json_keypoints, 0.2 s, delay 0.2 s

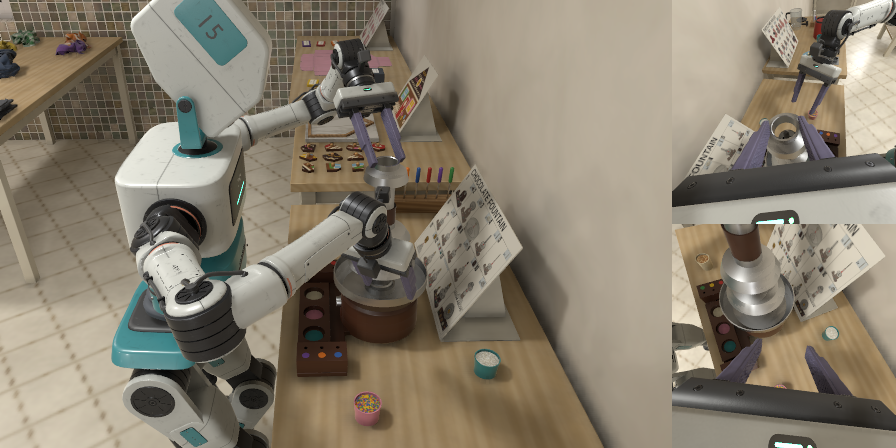R 456 -190 251, 25 43 -86, 87 -50 0, 80. L 459 1 437, 28 -71 -65, -93 -36 -1, 53. Base. Camera 336 -1056 910, 1 86 -51, 100 -2 0
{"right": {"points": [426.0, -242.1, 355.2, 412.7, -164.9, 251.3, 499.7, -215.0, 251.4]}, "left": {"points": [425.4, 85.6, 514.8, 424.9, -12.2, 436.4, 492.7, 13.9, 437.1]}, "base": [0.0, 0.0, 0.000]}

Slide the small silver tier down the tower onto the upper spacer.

{"right": {"points": [425.8, -242.2, 355.2, 412.6, -165.1, 251.3, 499.5, -215.2, 251.6]}, "left": {"points": [424.6, 86.6, 480.7, 428.6, -9.5, 402.4, 487.1, 13.0, 402.9]}, "base": [-0.1, 0.0, 0.000]}
